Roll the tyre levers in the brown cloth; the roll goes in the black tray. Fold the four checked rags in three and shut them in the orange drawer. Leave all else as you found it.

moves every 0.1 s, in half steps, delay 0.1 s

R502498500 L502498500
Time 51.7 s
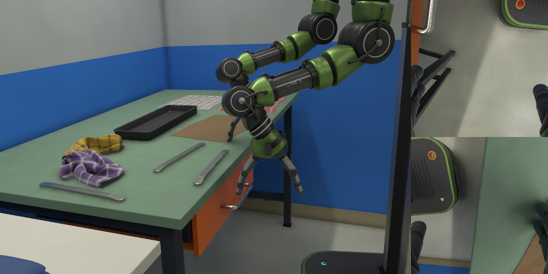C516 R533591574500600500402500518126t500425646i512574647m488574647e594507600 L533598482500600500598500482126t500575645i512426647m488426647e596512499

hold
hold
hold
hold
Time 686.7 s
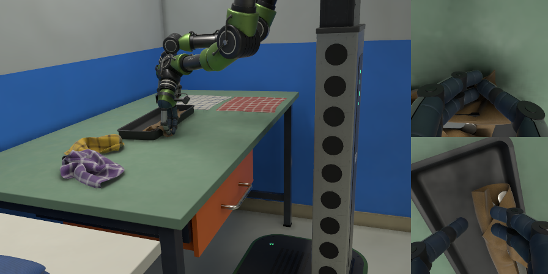C516 R458574679514599494585485450026t500478645i512521647m488521647e549506652 L461590603500600500465500406000t500506645i512495647m488493646e524511558

L497458499
L496458500
L494462501
L494472501
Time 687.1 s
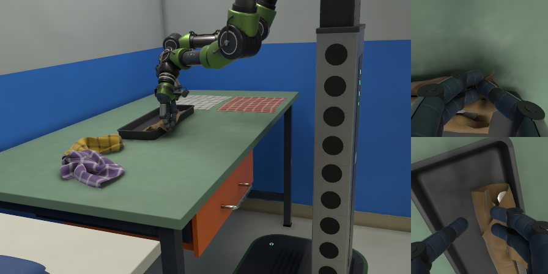C516 R458574679514599494585485450026t500478645i512521647m488521647e549506652 L461583604500600500465500406000t500506645i512495647m488494646e524511557

L496480500
hold
hold
hold
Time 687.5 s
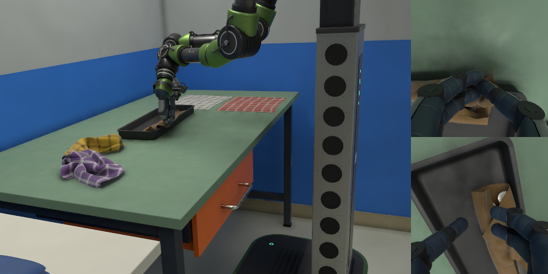C516 R458574679514599494585485450026t500478645i512521647m488521647e549506652 L460580604500600500465500406000t500506645i512495647m488494646e524511558

hold
L499496498
L499496498499502498500
L496492500498504496500
L493492499497508495500
L491488500497508495500
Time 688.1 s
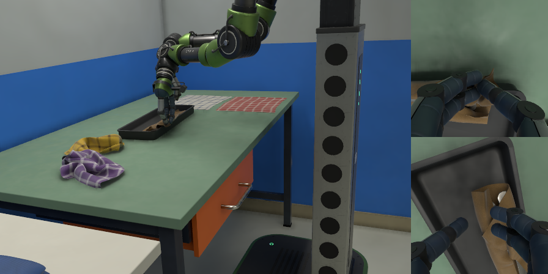C516 R458574679514599494585485450026t500478645i512521647m488521647e549506652 L459580604501600499464500407000t500506645i512495647m488494646e523511558

L491488500499510494500
L491488500498510492500
L491488500498510492500
L491488500497510493500
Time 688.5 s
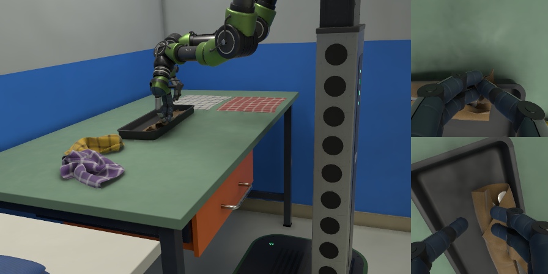C516 R458574679514599494585485450026t500478645i512521647m488521647e549506652 L458578604505600498459500409000t500506645i512495647m488494646e522511559

L488488499497510493500
L488490499498512492500
L487492500498512492500
L487492501498512492500
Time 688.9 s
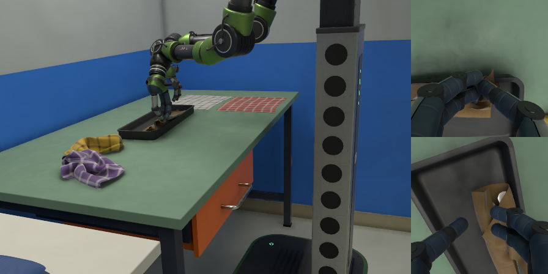C516 R458574679514599494585485450026t500478645i512521647m488521647e549506652 L456576604509600496454501411000t500506645i512495647m488494646e520510561

L487492501499512494500
L487492501499512494500
L487494500499512494500
L487494500498510492500
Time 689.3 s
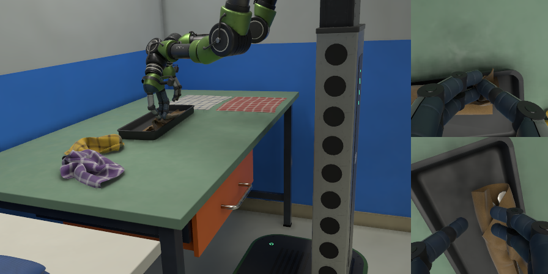C516 R458574679514599494585485450026t500478645i512521647m488521647e549506652 L454575604513599495448502414000t500506645i512495647m488494646e518509562

L487494500498510492500
L486494502498510492500
L487496501498512492500
L486496502499512494500
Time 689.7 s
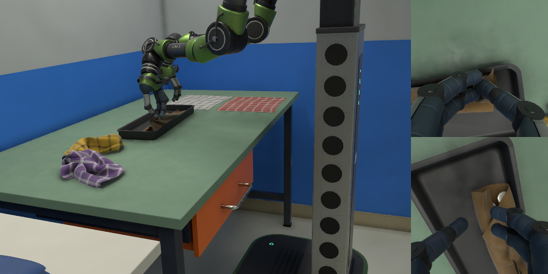C516 R458574679514599494585485450026t500478645i512521647m488521647e549506652 L451575604517598493444504418000t500505645i512495647m488494646e515508564

L485494501499512494500
L487494500499510494500
L489496501499508494500
L494498501500506496500
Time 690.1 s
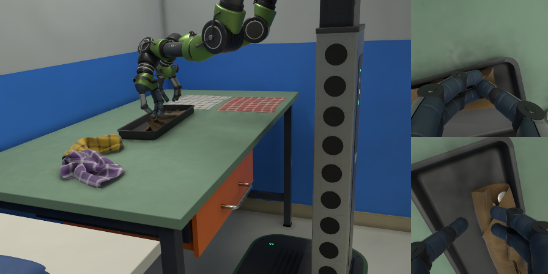C516 R458574679514599494585485450026t500478645i512521647m488521647e549506652 L449574605521597491438506422000t500505645i512495647m488494646e512507566

hold
hold
hold
R501500497500502500500i500499500
R502502495500504500500t500504499i500496499m500497499
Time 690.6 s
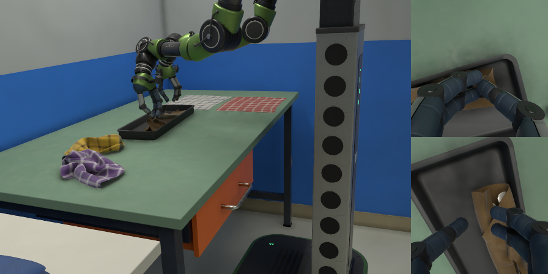C516 R458574679514599494585485450026t500478645i512521647m488521647e549506652 L448574605523597491436507423000t500505645i512495647m488494646e511506567

R502504490498510501500t500499500i500499500m500499500
R503506488498516501500t500501500
R503510483497524499500i500501500
R501512479497530499500
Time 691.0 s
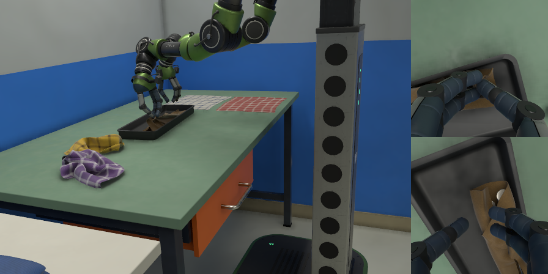C516 R458575678513599493582485445024t500479645i512520647m488520647e549506652 L448574605523597491436507423000t500505645i512495647m488494646e511506567

R501512475495534498500
R501514473495536498500
R500514471495536498500
R501514473496536497500
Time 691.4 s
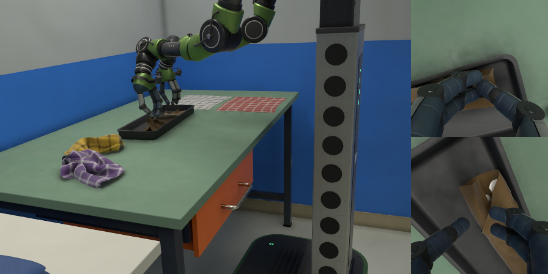C516 R458577674512598488572483433023t500479645i512520647m488520647e548506651 L448574605522597491436507423000t500505645i512495647m488494646e511506567

R502516472496536495500
R502516472496536495500
R503522474496532495500
R501526479496528497500
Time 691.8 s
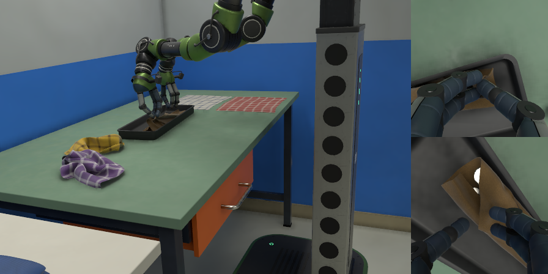C516 R458580670512598483556479420023t500479645i512520647m488520647e545505650 L448574605522597491436507423000t500505645i512495647m488494646e511506567

R502530486496518497500
R503530492
R503524496
R501516497
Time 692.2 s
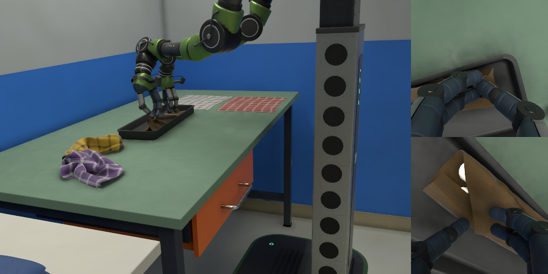C516 R458585667511597480545477414023t500479645i512520647m488520647e543504650 L448574605522597491436507423000t500505645i512495647m488494646e511506567

hold
hold
Rt500499500
Rt500499501
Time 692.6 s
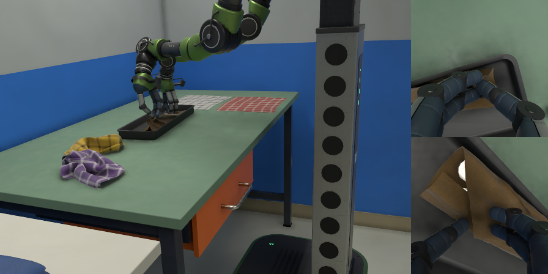C516 R458587667511597480545477414024t500479645i512520646m488520647e542503650 L448574605522597491436507423000t500505645i512495647m488494646e511506567

hold
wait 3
Rt500506499i500495500m500495500
R503498496
R502498495t500505500i500495500m500495500
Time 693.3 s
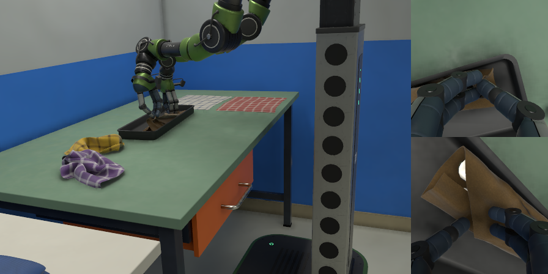C516 R458587667511597480545477414019t500481646i512518647m488518647e542503650 L448574605522597491436507423000t500505645i512495647m488494646e511506567

R501498493t500504499i500498499m500497499
R501498493t500509497i500494498m500493498
R501496493t500512495i500491497m500490497
R501496493t500508497i500493498m500493498
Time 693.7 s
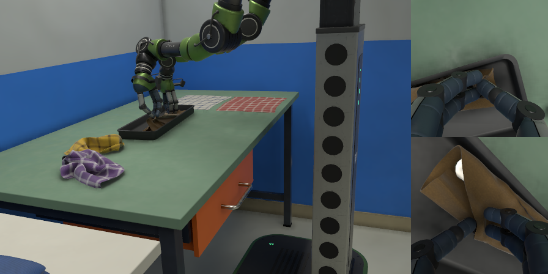C516 R458587666511597480545477414006t500489644i512512645m488512645e542503650 L448574605522597491436507423000t500505645i512495647m488494646e511506567

R501496493t500502499i500497499m500497499
Rt500500501i500500501m500500501
R501498497t500498502i500501501m500501501
Ri500501501m500501501
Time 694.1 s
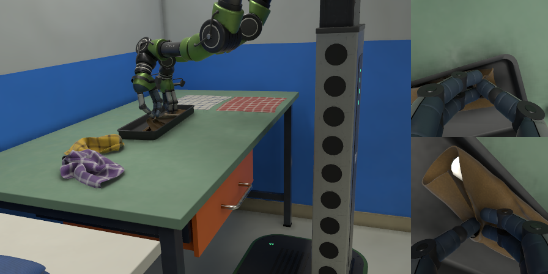C516 R458587665511597480545477414002t500491644i512510646m488510646e542503649 L448574605523597491436507423000t500505645i512495647m488494646e511506567

hold
Rt500499501
hold
Rt500502499i500498499m500498499
R503498496t500508496i500494498m500494498
Rt500513494i500490496m500490496
hold
R503498496
R503498496
hold
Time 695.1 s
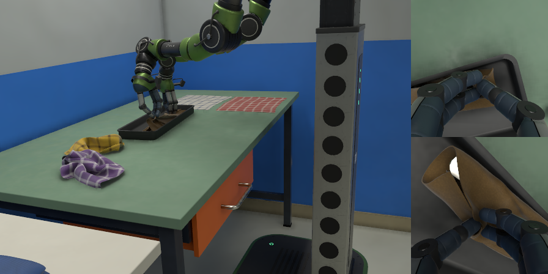C516 R458587664511597480545477414000t500493644i512508645m488508645e542503649 L448574605523597491436507423000t500505645i512495647m488494646e511506567

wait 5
R502496499
R503494501
R503492501
R502490504
R501486506
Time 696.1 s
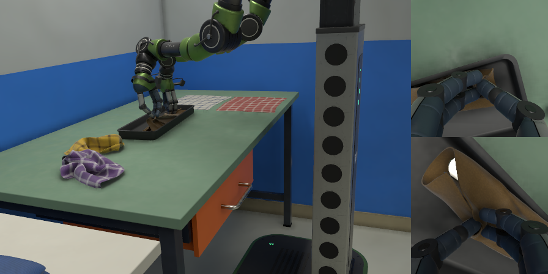C516 R458586664511597480545477414000t500493644i512508645m488508645e543503649 L448574605523597491436507423000t500505645i512495647m488494646e511506567

R500484509
R500484509
R499486507
R500488504
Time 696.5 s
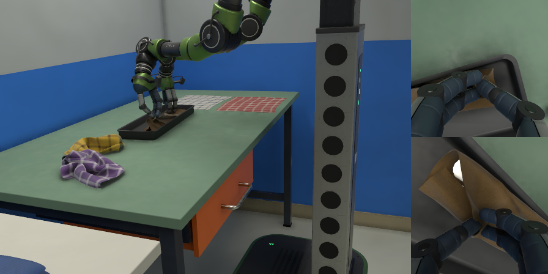C516 R458584666511597480545477414000t500493643i512508645m488508645e543504649 L448574605523597491436507423000t500505645i512495647m488494646e511506567

R502490504
hold
hold
R502498499
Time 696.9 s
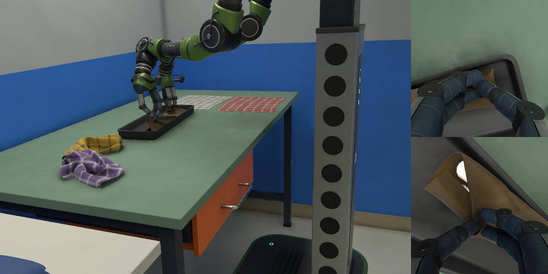C516 R458583666511597479545477414000t500493643i512508645m488508645e543504650 L448574605523597491436507423000t500505645i512495647m488494646e511506567

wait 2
R502498499
R504496500
R507494501503498501500
R510492502504494500500
R512490501504492500500
R512488501504492500500
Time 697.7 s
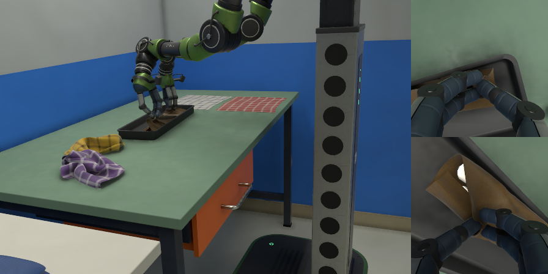C516 R458582667511597481546478414000t500493643i512508645m488508645e544504649 L448574605523597491436507423000t500505645i512495647m488494646e511506567

R514488502504492500500
R512488503504494500500
R512488503504492500500
R512488503504492500500
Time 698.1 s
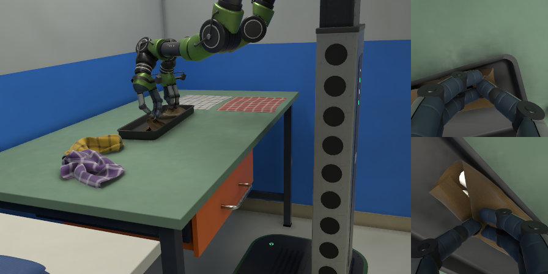C516 R460580667512598484550480416000t500493643i512508645m488508645e547505649 L448574605523597491436507423000t500505645i512495647m488494646e511506567

R512490503504492500500
R512490503502492499500
R514490502502494499500
R514488502502494499500
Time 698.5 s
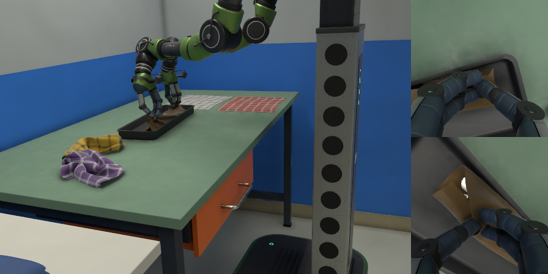C516 R462579668513598486554482418000t500493643i512508645m488508645e549506648 L448574605523597491436507423000t500505645i512495647m488494646e511506567

R515490504503492501500
R513490505503492501500
R513490505502492499500
R512490503502492499500
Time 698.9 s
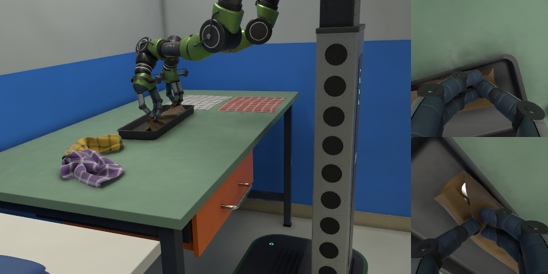C516 R464577669513598488557483420000t500493643i512508645m488508645e552508648 L448574605523597491436507423000t500505645i512495647m488494646e511506567

R514492502502492499500
R514492502
R512490503500494500500
R512492503500494500500
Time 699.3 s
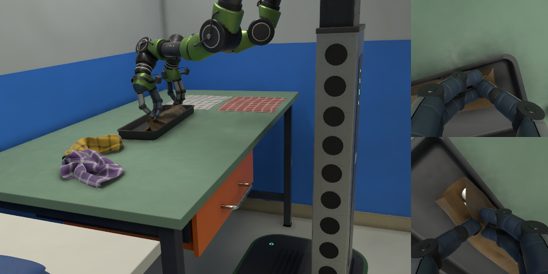C516 R466576669514598489560483422000t500493643i512508645m488508645e554508648 L448574605523597491436507423000t500505645i512495647m488494646e511506567

R510494502
R507496501502496499500
hold
hold
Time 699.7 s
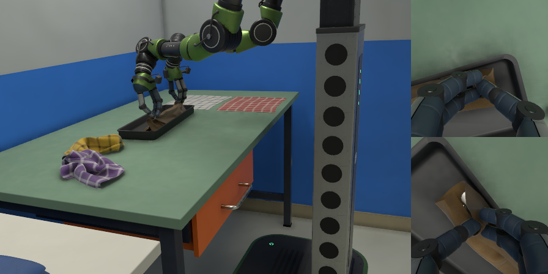C516 R467575670514598490562483424000t500493643i512508645m488508645e556509648 L448574605523597491436507423000t500505645i512495647m488494646e511506567

hold
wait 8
R501498502 L500498500500502500500
R499498503501500502500 L496496502501504497500
R495498504501498502500 L493496503500506496500
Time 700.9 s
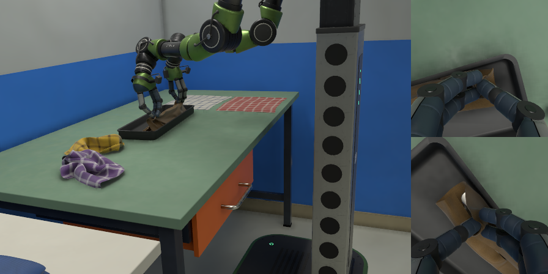C516 R467575670515598490563483424000t500493643i512508645m488508645e555509648 L448574605523597491436507423000t500505645i512495647m488494646e511506567

R494498505 L489496505499506494500
R494496505499496503500 L487498506499508494500
R494496505 L487496506501508493500
R494496505502496504500 L487496506501508493500
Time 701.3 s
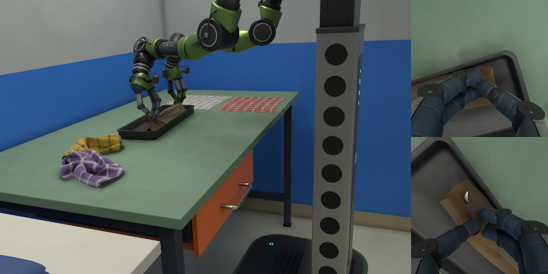C516 R466575671514599490564484425000t500493643i512508645m488508645e555508648 L446574606526596490434510426000t500505645i512495647m488494646e508505569

R494496505502496504500 L487496506502508495500
R494496505 L487496506500508496500
R492498506502496504500 L487498506500508496500
R492498506 L488500508499508494500
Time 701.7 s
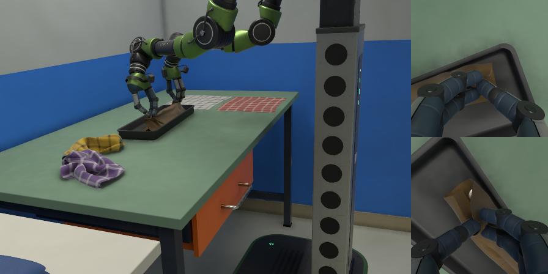C516 R465575671512599491565485426000t500493643i512508645m488508645e555508648 L444573607528595489431512429000t500505645i512495647m488494646e506504570

R491500504502496504500 L488500508501508493500
R491500504 L488500508502508495500
R491500504502496504500 L487500506500508496500
R492502506 L489502505501506497500
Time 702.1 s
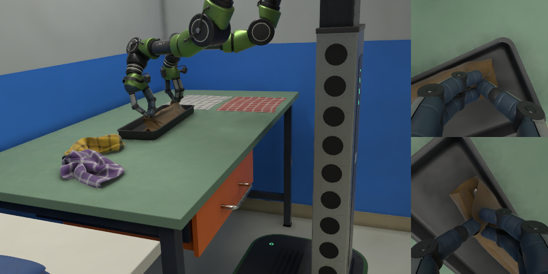C516 R463575672511599492567487427000t500493643i512508645m488508645e554508649 L442574608531594488428515432000t500505645i512495647m488494646e503502572

R492504506504496503500 L489504505501506497500
R492504506504496505500 L489506505501506497500
R494504505 L489504505501506497500
R494504505504498505500 L489506505501506497500
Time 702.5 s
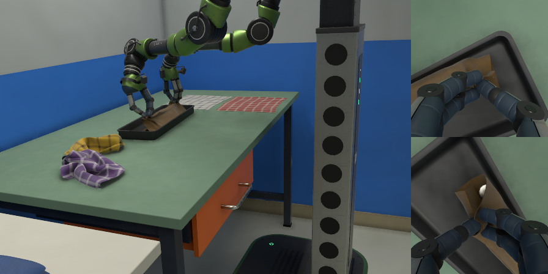C516 R462576673510599494569489428000t500493643i512508645m488508645e553508649 L440574609533594487426517435000t500505645i512495647m488494646e500500574

R494506505504498503500 L492506506501506497500
R491506504504496503500 L490506507502506499500
R493506503502496504500 L492506506502506499500
R493506503503496505500 L491508504502506499500
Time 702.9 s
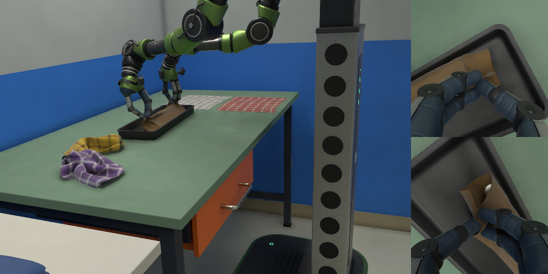C516 R460577674508600496570491429000t500493643i512508645m488508645e553508649 L438576610534593486424518437000t500505645i512495647m488494646e497498576

R494506505 L491508504
R495508504503498505500 L492508506504504498500
R494508505 L494508505504504500500
R495508504504498505500 L494508505503504501500
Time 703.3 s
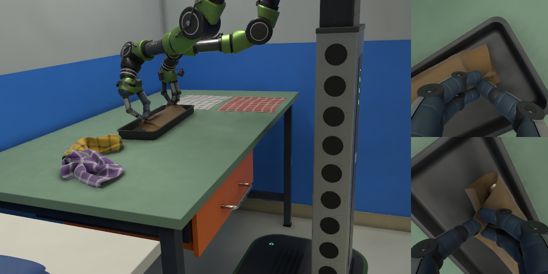C516 R459578675506600497571494430000t500493643i512508645m488508645e552508649 L436577611534593486423519439000t500505645i512495647m488494646e495496578

R495508504504496505500 L493508503503504501500
R495508503 L493508503501504502500
R496508502502496504500 L495510503503504501500
R495508503503498505500 L495510503503504501500
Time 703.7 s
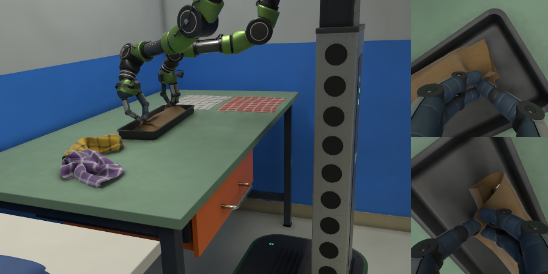C516 R457580676503600499573497431000t500493643i512508645m488508645e552508649 L435579612534593487421520442000t500505645i512495647m488494646e494495579

R497508504503498505500 L495510503504504503500
R497508504503498505500 L493508503
R497506504 L495508503502504504500
R497504504
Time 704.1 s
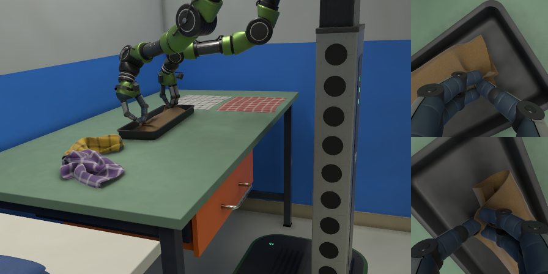C516 R456581677501600500574499432000t500493643i512508645m488508645e553508649 L433581613533594487420520444000t500505645i512495647m488494646e493494579

R498502501501498502500 L500502500
hold
R502500499
hold
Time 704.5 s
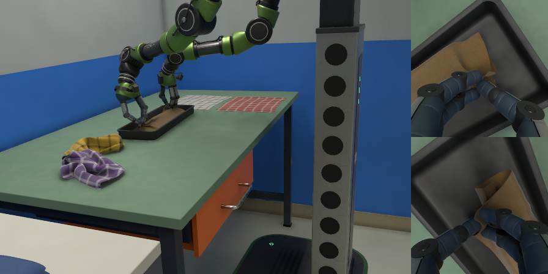C516 R456582677500600500574500433000t500493643i512508645m488508645e552508649 L433582613532594487419520445000t500505645i512495647m488494646e492493580

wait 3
L502500499
R500500500 L500500500
R498502501 L498502501
R496504502500498500500 L496502500
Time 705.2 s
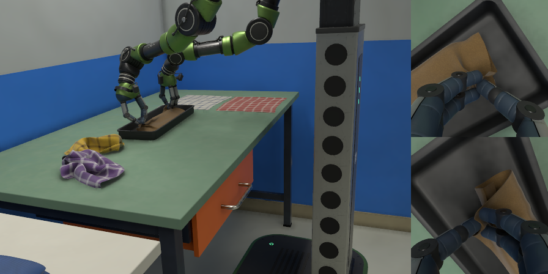C516 R456582677500600500574500433000t500493643i512508645m488508645e552508649 L433582613532594487419520445000t500505645i512495647m488494646e492493580

R495506503 L496506500503502501500
R493506503500496500500 L494506501
R491506504500496500500 L492508502
R491508504500496500500 L492508502501502502500
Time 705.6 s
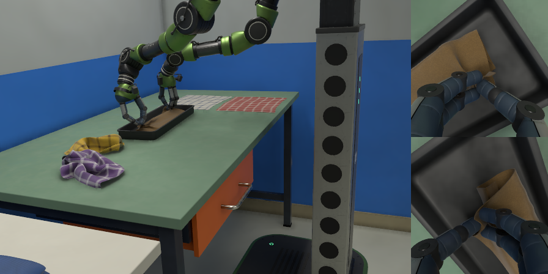C516 R455583677500600500575500434000t500493643i512508645m488508645e551507650 L432583614531594488419520445000t500505645i512495647m488494646e491492580

R491508504501496502500 L492508502501504502500
R493508503501496502500 L492508502
R495508503500496500500 L492506502
R495504503 L494504501
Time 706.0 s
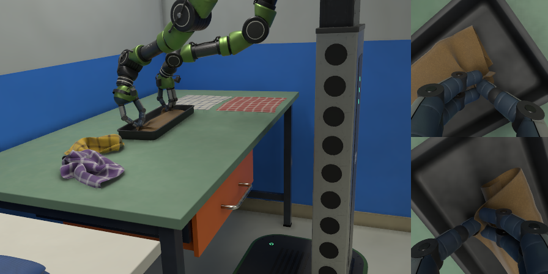C516 R453585678500600500576500435000t500493643i512508645m488508645e549506650 L430585614531594488418520447000t500505645i512495647m488494646e489490582

R496504502500498500500 L497502499
L497500499
hold
hold
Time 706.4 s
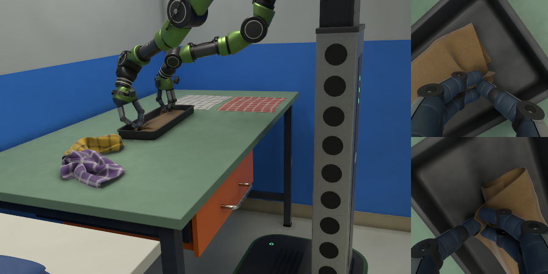C516 R452586678500600500577500436000t500493643i512508645m488508645e548506651 L429586615531594488418520447000t500505645i512495647m488494646e486487584

hold
hold
R500500500 L502498499501500502500
R500502500500498500500 L502500499
R498506501 L500502500502498504500
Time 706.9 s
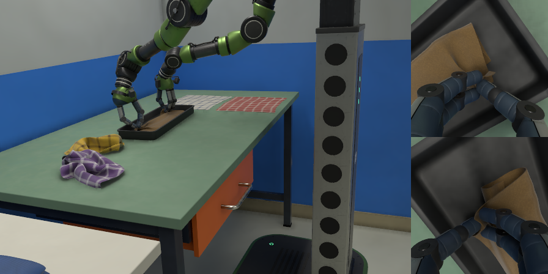C516 R452586679500600500577500436000t500493643i512508645m488508645e548506651 L429586615530595488417520447000t500505645i512495647m488494646e486486584

R496510502500496500500 L499504498501496506500
R496510502 L497504499501494506500
R496508502 L500504500
hold
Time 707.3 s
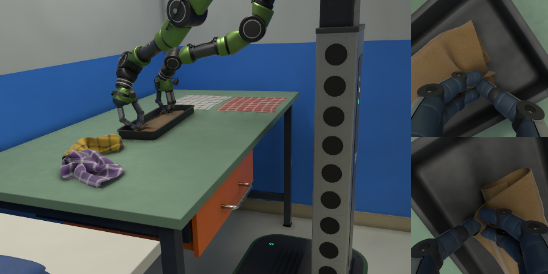C516 R451588679500600500578500438000t500493643i512508645m488507645e546505651 L428587615528595489418518445000t500505645i512495647m488494646e486487584

hold
L501498497501500502500
L503498496
hold
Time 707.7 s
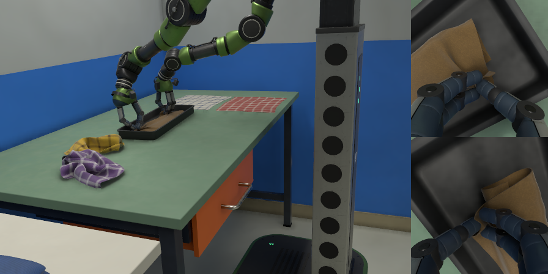C516 R451588679500600500578500438000t500493643i512508645m488507645e546505651 L428587615528596489418517445000t500505645i512495647m488494646e485485585

hold
hold
L499498498500496504500t500487493i500511495m500508496
L497498499501494506500t500497497i500502497m500501498
L496498500501492511500t500508500i500493499m500493500
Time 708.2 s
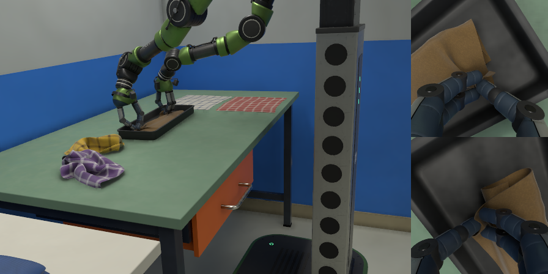C516 R451588679500600500578500438000t500493643i512508645m488507645e546505651 L428587615527596490418517445000t500505645i512495647m488494646e486486584

L496498502501490511500t500512501i500490500m500491501
L496500502501490513500t500513502i500490501m500491502
L496500502502490510500t500507501i500494501m500495501
L495498503503490512500t500503500i500498500
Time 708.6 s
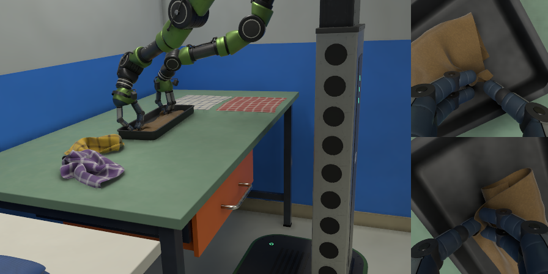C516 R451588679500600500578500438000t500493643i512508645m488507645e546505651 L427588616522597491421513440012t500515645i512486646m488486646e487488584

L493496503503490512500
L491494504503488512500t500502500
L491492504502490510500
L493482503502492510500t500502500
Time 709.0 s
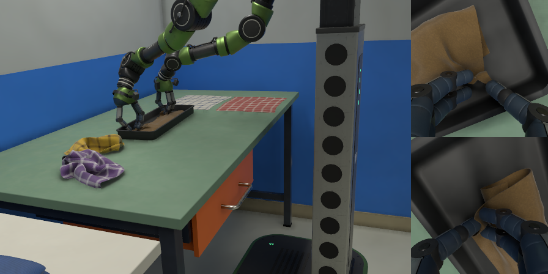C516 R451588679500600500578500438000t500493643i512508645m488507645e546505651 L425588616516599494424508436015t500516645i512484646m488484647e489490583

L495472504502496510500t500502501
L501464502503502507500
L504462500503506507500t500499500
L506464499504510505500
